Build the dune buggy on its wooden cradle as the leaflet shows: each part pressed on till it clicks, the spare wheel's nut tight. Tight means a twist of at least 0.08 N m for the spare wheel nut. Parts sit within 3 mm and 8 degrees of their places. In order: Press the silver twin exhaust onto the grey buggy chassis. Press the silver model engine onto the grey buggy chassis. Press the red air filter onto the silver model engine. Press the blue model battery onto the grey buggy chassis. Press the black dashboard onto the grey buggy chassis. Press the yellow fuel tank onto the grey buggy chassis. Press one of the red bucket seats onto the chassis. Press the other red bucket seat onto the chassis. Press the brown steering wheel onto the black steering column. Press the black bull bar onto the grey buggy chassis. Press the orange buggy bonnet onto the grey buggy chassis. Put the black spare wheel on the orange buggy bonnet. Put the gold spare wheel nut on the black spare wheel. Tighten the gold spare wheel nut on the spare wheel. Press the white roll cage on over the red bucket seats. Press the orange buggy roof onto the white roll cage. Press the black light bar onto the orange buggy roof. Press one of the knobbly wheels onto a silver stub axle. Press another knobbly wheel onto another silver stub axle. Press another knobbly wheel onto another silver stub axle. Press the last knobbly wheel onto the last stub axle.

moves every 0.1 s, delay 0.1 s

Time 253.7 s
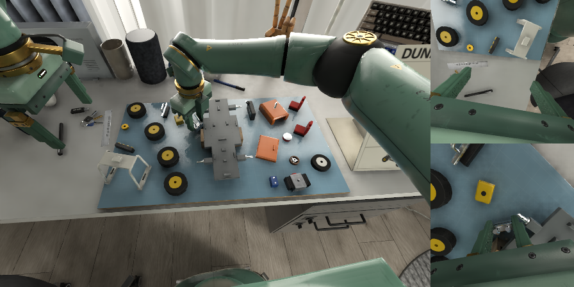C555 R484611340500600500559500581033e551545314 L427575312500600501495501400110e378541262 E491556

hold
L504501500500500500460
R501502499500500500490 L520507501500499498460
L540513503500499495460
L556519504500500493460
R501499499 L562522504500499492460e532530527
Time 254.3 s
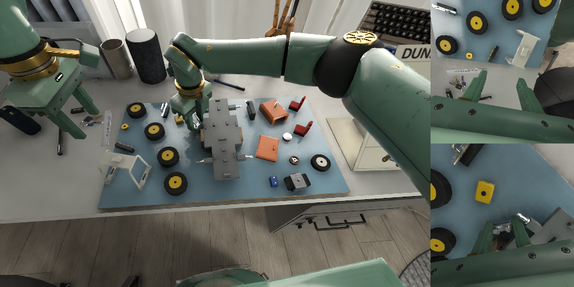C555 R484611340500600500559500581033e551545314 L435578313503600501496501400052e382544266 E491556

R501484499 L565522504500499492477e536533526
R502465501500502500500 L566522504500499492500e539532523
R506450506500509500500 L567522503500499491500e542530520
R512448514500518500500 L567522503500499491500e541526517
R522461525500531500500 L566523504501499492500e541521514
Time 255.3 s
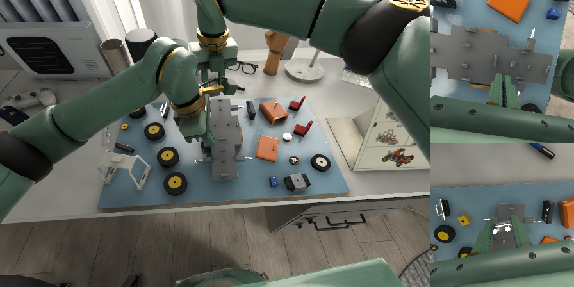C556 R500594359499600499599501513033e558538315 L501601318530595499498500400004e423568286 E491556

R501516501 L500500500
hold
hold
R500499499500500500500
L502498500501499499500
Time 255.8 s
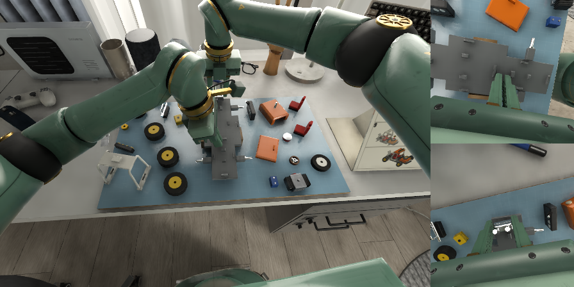C555 R501599360499600500600501507033e558540315 L502601318531595500498500400004e423569286 E491556

L511490505503498498500
L523483511506497497500e515490507
L540488519509495494500e524490509
L548500523511493492500e529495507
L537512519509494494500e522501503
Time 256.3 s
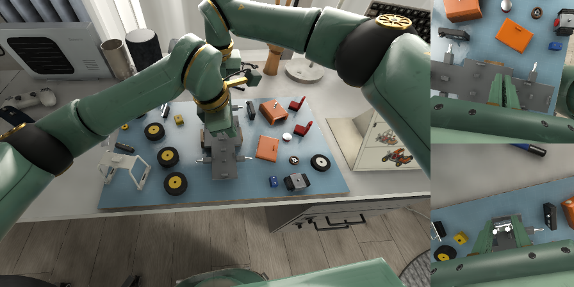C555 R501599360499600500600501507033e558540315 L516598326538592513506512401004e432566289 E491556

L518517511505497497500e509503500
L505513504503499498500e501504499
L499505501
L496500499
L495499499
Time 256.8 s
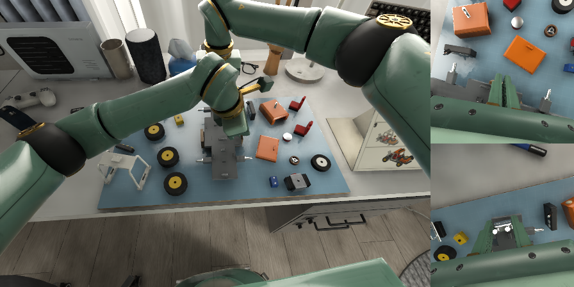C555 R501599360499600500600501507033e558540315 L520603329540590519509517402004e433567289 E491556

L494500499
L495500499
hold
L498498499
L496490495498501501500
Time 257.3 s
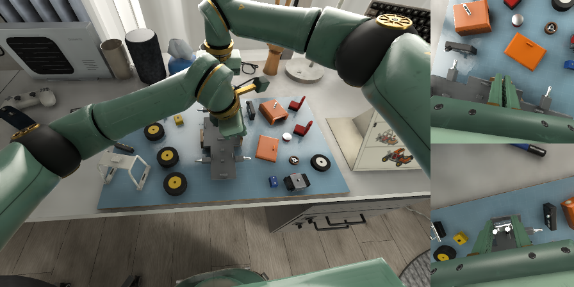C555 R501599360499600500600501507033e558540315 L519602329540589519509517402004e432567288 E491556

L490482490496502503500
L472484481492505506500
L456492474489507508500
L460505478490506507500
L475513486493504505500
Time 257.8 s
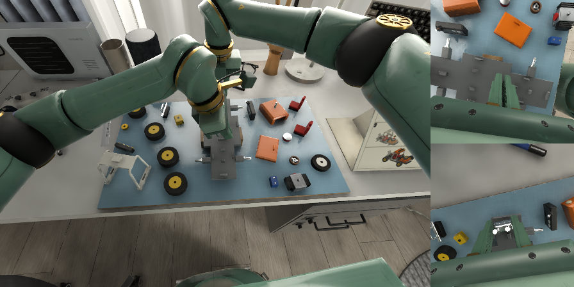C555 R501599360499600500600501507033e558540315 L506597320534594506502506400004e424561289 E491556

L490511493
L497504498498501501500
hold
hold
R503499500500503496500
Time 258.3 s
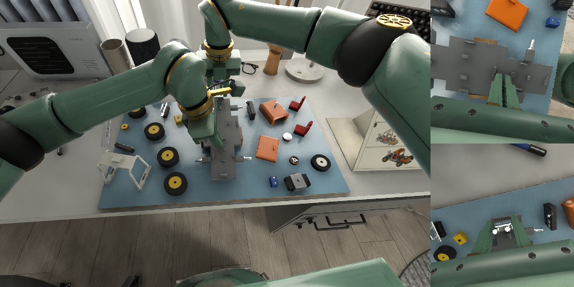C555 R501599360499600500600501507033e558540315 L502601318531595500499501400004e420561288 E491556

R505499499501505494500
R504500499501504495500
hold
R501501500
hold
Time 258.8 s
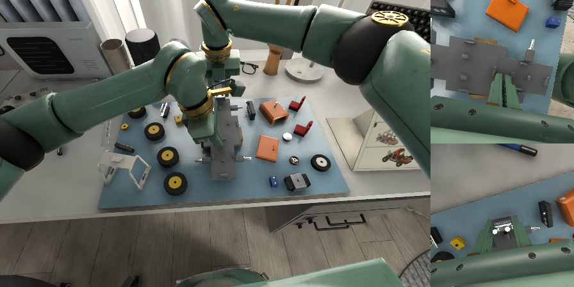C555 R502600360505600500600495502033e556539315 L502601318531595500499501400004e420561288 E491556

R500502499
R500502499
R500503499
R500503499
R499502499500499502500
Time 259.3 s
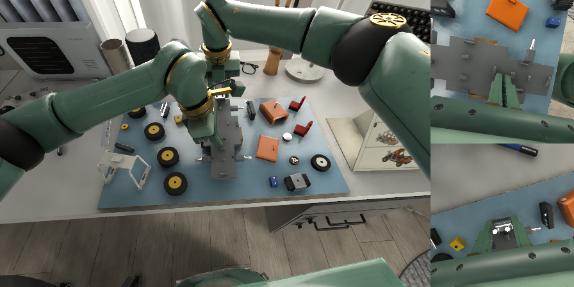C555 R502601360505600501600495502033e556540315 L502601318531595500499501400004e420561288 E491556

R497501498499498503500
R497501499499497504500
R496502499499497504500
hold
hold
